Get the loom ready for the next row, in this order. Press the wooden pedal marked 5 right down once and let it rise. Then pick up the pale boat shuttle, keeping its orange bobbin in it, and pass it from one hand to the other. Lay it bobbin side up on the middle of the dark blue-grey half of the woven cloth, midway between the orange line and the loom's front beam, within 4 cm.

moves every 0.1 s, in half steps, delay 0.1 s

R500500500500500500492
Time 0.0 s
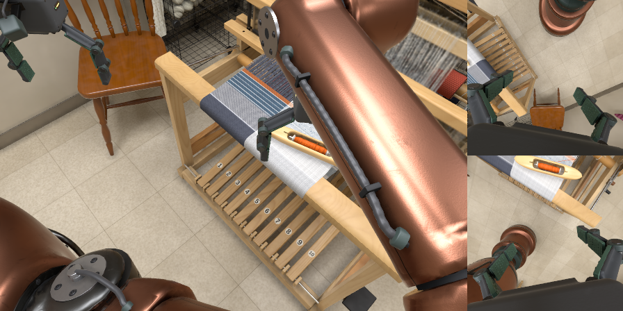C557 R534613320500600500600500496138e541556232 L422609362500600500400500504138e334556350

R490510505498496500500
R477526515494488498477
R456548529490478497500
R439570542486468497473
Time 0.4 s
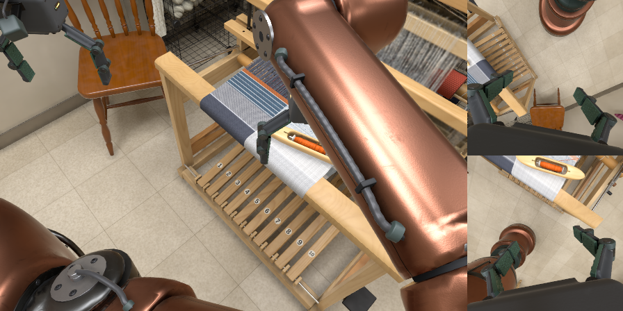C557 R531616322500600498600500500122e542557233 L422609362500600500400500504138e335556350

R427584551484462497500
R421588555484458497476
R421590555484458497500
R421592555484458497477
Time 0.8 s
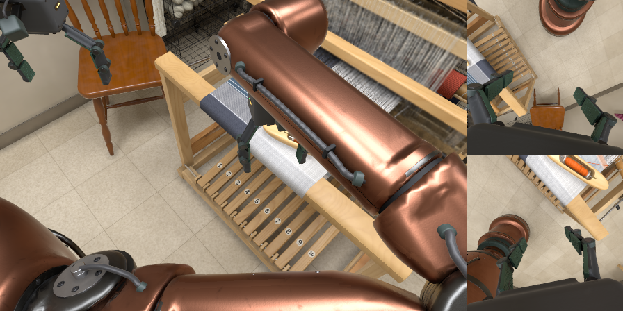C557 R519630330504599489598498522090e549563252 L422609362500600500400500504138e335556350

R425594555488462497500
R429598553492462499480
R435602552496466500500
R441606552502466502480e496576590 L498498498
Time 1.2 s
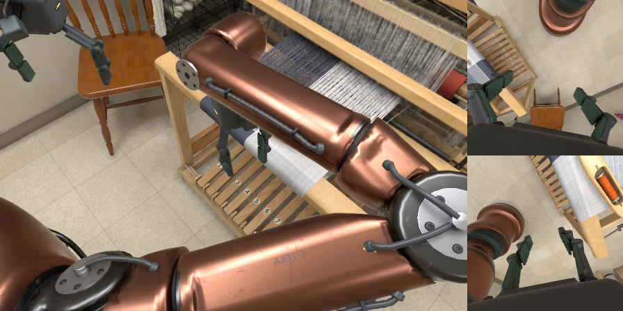C557 R507646340510598482590499544064e553578276 L422609362500600500400500504138e335556350

R449610551508470503500
R455612551514472505486
R461616547519476509500
R467620546523478511486
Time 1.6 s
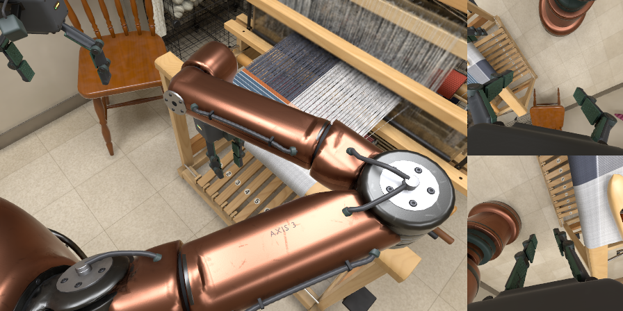C557 R498665348510599488581499559040e552591290 L422609362500600500400500504138e334556350

R475622546529480512500
R481624543533482514488
R487624543537484516500
R489624541539486518489
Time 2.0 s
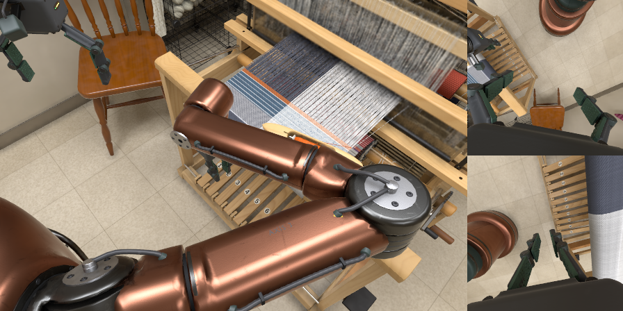C557 R493686356504600503573495568023e553603292 L422609362500600500400500504138e334556350

R493624541541488519500
R497624540543490519490
R499624540543490521500
R498626538543490521495
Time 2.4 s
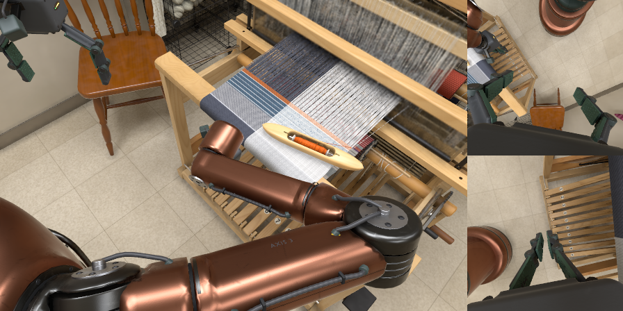C557 R491708363492596525570488571008e554614285 L422609362500600500400500504138e334556350

R498618536541490519500
R500608532537492518495
R502590526533494514500
R501572520527494510500
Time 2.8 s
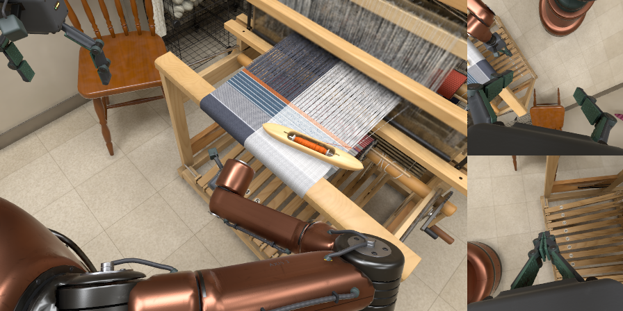C557 R490728370478587544568481571000e553630277 L422609362500600500400500504138e334556350

R503548512518496507500
hold
hold
hold
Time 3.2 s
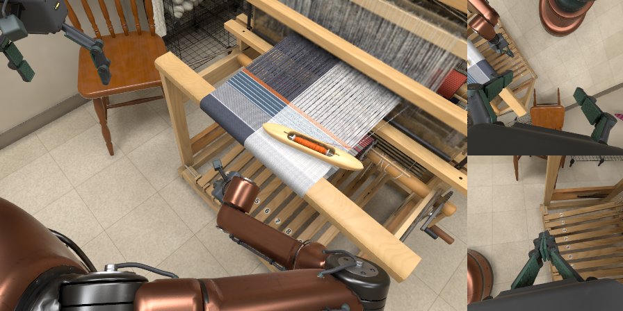C557 R490735372474581552567477571000e550640272 L422609362500600500400500504138e334556350

R502500500
hold
hold
R500506500e500504504 L500506500e500514506
R500518498e502516502 L500518502e501532514
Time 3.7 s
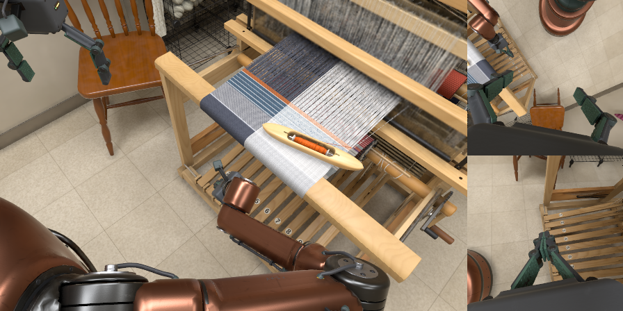C557 R490736372474581552567476570000e550640271 L422609362500600500400500504138e334556350

R500534498e502532502 L500534502e501552522
R500546498e502548500 L500546502498500500500e502566528
R500556500e502558500 L500556502e502574530
R500564500498500500500e500566500 L498564500e500582534
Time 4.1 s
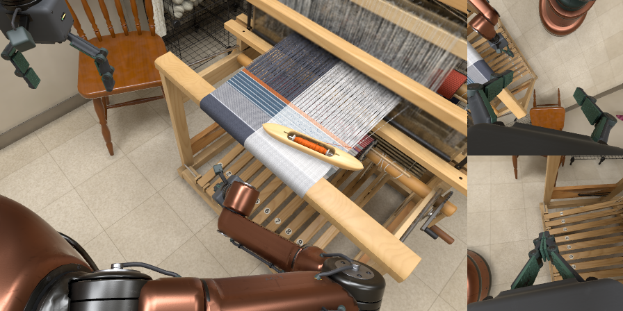C557 R490742372474581552567476570000e551645272 L422615362500600499400500504138e335563353

R500568500e498568500 L498568502e500580534
R500562498e500562500 L498562502e500574530
R498556498e502558500 L500556500e502568528
R498554498e502556502 L500554500e504564528
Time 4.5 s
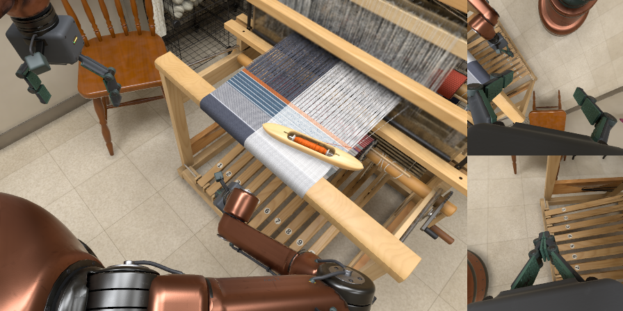C557 R490753371474582551567477571000e550656272 L422626363500600499400500504138e335577358

R500552500e504554502 L500552500e504562528
R500552500e504554502 L500552500e504564528
R500552500e504554502 L500552498e504564528
R500554500e502556502 L500554498e504564528
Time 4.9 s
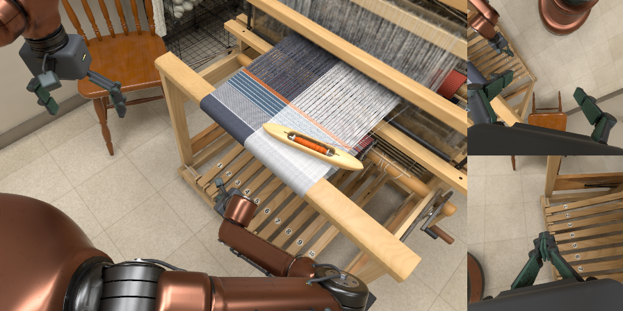C557 R490762371474582551567477571000e551665272 L422635363500600499400500504138e335588363

R502552500e502554502 L500552500498500500500e504562528
R500550500e502552502 L500550500e504560528
R500550500e502552502 L498550500e504558528
R498550500e502552502 L498550498e504558528
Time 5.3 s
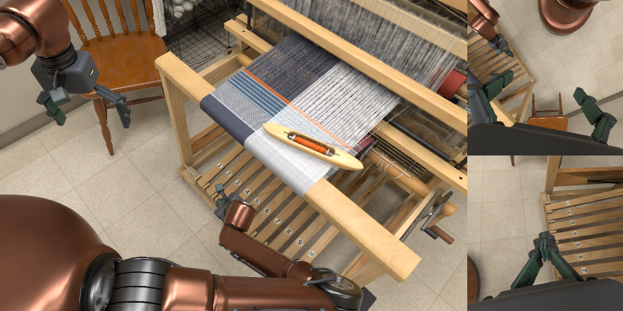C557 R490771371474582551567477571000e552674273 L422644363500600499400500504138e335599368

R500552500e502554500 L498552498e506560528
R500550500e502554500 L500552498e506560528
R500550500e502554500 L500552498e508560530
R500552500e502554500 L500552498500500500500e508560530
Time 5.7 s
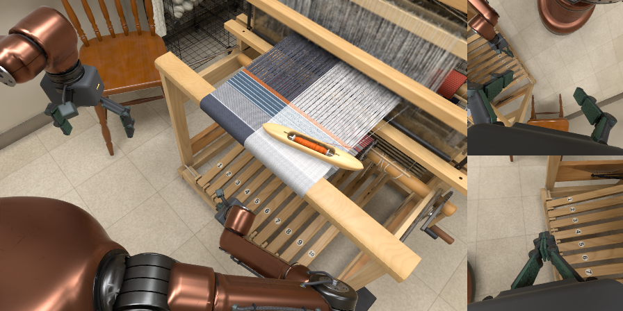C557 R490780371474582551567477571000e552683273 L422653363500600499400500504138e336609373

R500548502502500500500e502554500 L500548496e508556528
R500540502e504548500 L500540496502500500500e510550527
R498526502e504538498 L500528496e509538521
R500514502502500500500e502524496 Le507522512
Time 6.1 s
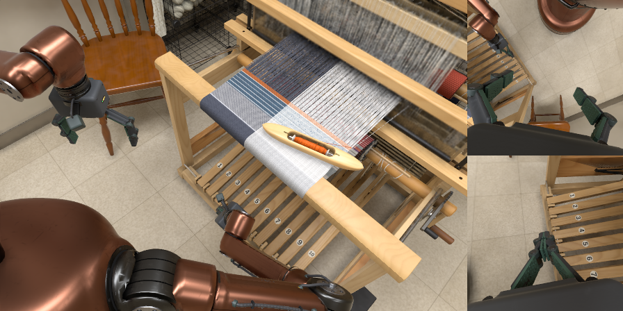C557 R490788372474582552567477571000e553692273 L422661362500600499400500504138e337618378

L500502496
R500500500
L500502498500500500500
hold
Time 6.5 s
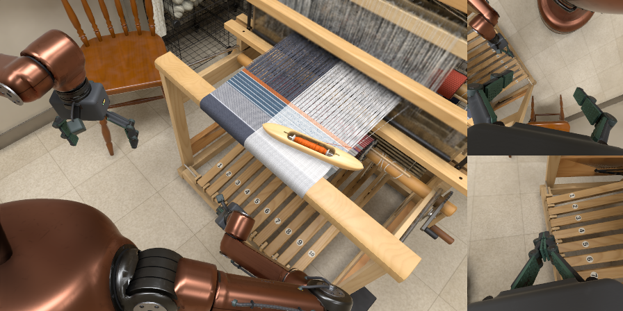C557 R490789372474581552567476570000e553695273 L422662362500600500400500504138e338621379

L498502500
hold
R504502504
R519508517502504498500
R540514534502510498500
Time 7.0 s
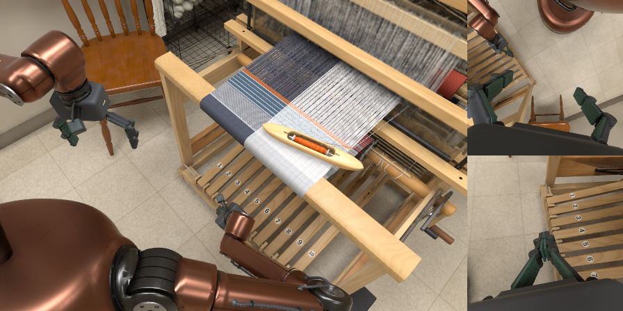C557 R490789372474581552567476570000e553695273 L422662362500600500400500504138e338621379

R566524554502516496500
R584530569502520496500
R595534578504520494500
R599534580503520492500
